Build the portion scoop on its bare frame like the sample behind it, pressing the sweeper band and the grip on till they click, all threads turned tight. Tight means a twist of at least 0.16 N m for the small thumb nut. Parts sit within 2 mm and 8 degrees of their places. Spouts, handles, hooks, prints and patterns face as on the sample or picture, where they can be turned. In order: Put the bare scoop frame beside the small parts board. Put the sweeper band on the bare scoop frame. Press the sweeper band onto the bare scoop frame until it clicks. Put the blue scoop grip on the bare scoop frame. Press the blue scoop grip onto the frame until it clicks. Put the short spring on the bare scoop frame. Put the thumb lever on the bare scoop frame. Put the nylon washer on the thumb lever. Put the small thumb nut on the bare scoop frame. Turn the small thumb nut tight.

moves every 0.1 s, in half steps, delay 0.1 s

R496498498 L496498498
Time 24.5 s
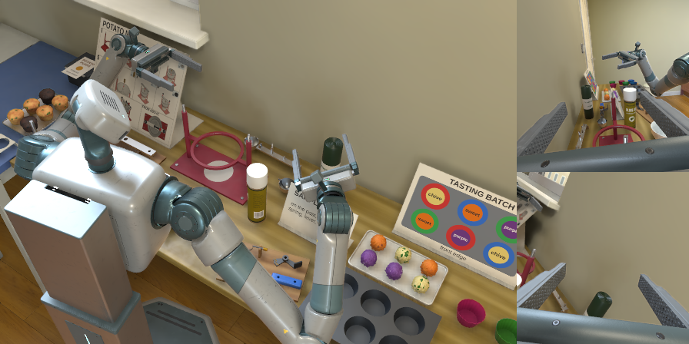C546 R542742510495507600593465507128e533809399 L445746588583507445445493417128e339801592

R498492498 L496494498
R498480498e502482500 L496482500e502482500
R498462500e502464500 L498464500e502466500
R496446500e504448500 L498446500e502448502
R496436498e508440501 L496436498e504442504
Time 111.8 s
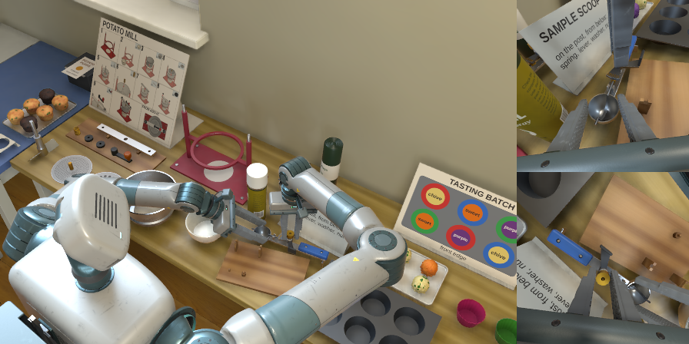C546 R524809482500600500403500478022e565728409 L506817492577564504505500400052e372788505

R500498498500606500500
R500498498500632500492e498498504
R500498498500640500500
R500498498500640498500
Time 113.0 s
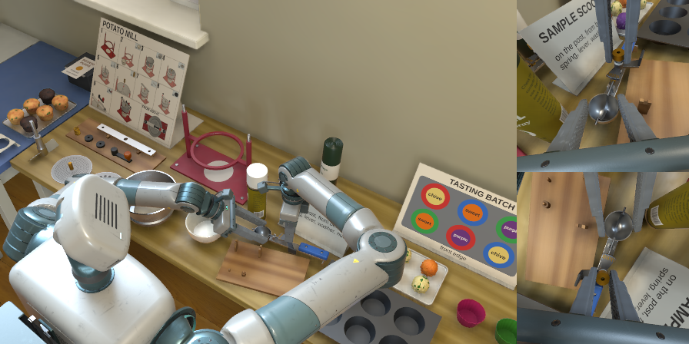C546 R524809483500600500543500590022e565730408 L506817492577564504505500400052e372788505

R500498496500642500500e498500504
R500500496498640500500
R500498496498640500500
R500498496498640500500
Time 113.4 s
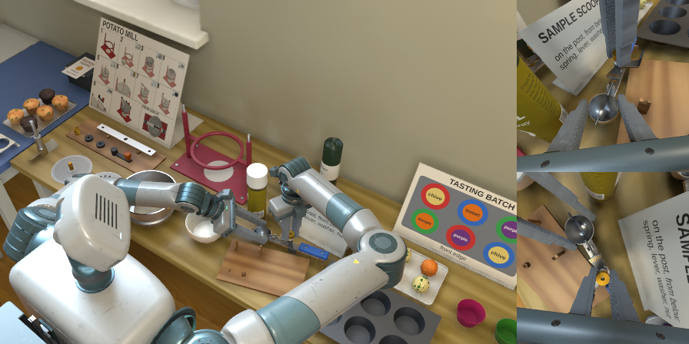C546 R524809483500600500596500529022e565730408 L506817492577564504505500400052e372788505

R500500496500640500500 L498498500502498500500
R500500496500640500500
R498500496500640500500
R498500496498642500500
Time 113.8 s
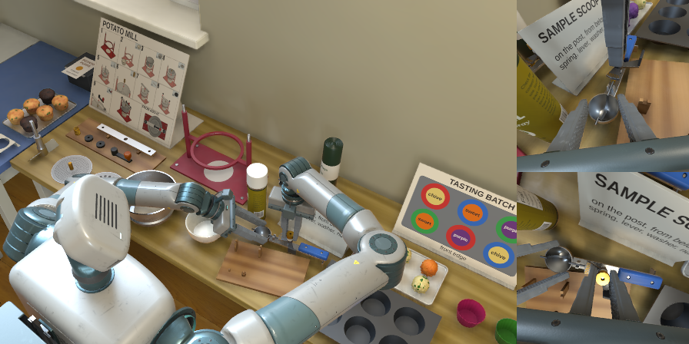C546 R524809483500600500586500449022e565731408 L506817491577564504505500400052e372788505

R498500498498642500500
R498500498498640500500
R498500498500640500500e498504502 L500498500
R498500498500640500500
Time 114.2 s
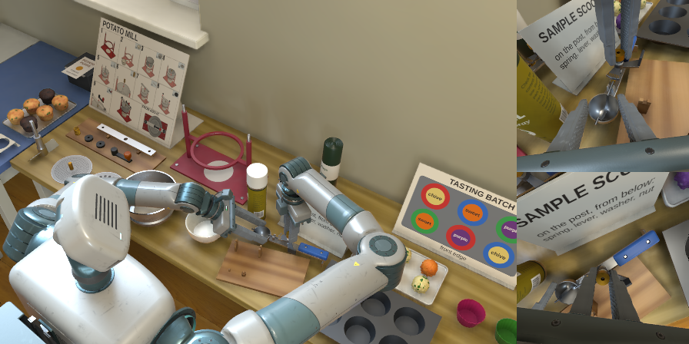C546 R524809483500600500519500402022e565732408 L506817492577564504505500400052e372788505

R498500496500642500500
R498500496500634500500
R498500498500594500500
R498500498498550500500
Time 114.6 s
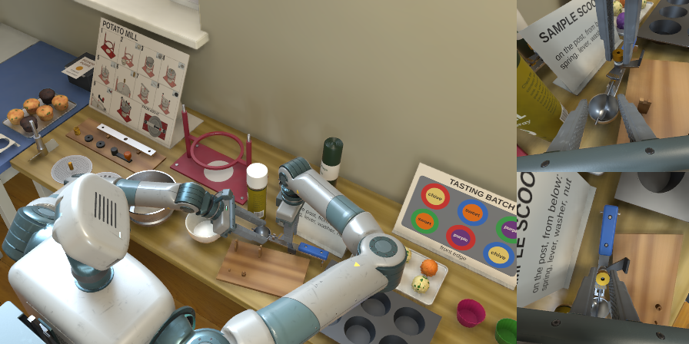C546 R524809482500600500442500418022e565733408 L506817492577564504505500400052e372788505

hold
hold
hold
hold
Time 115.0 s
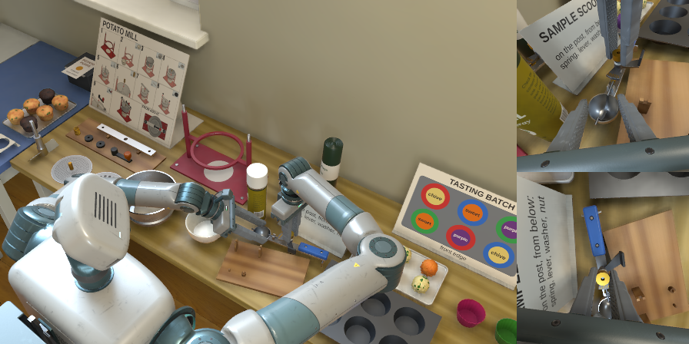C546 R524809482500600500431500427022e565733408 L506817492577564504506500400052e372788505

R498498498500452500510
R498498498500406502508
R500498498500372502500
R500498498500362500500e498492504
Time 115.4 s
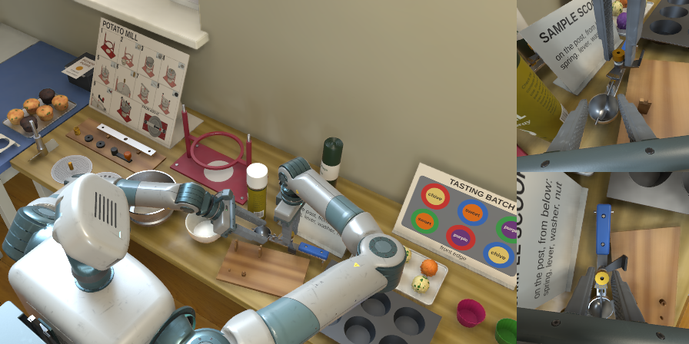C546 R524809482500600500468500405030e565733408 L506817492577564505506500400052e372788505

R500498498500360500500
R498498498500358500500
R498498498500360500500
R500498498500360500500
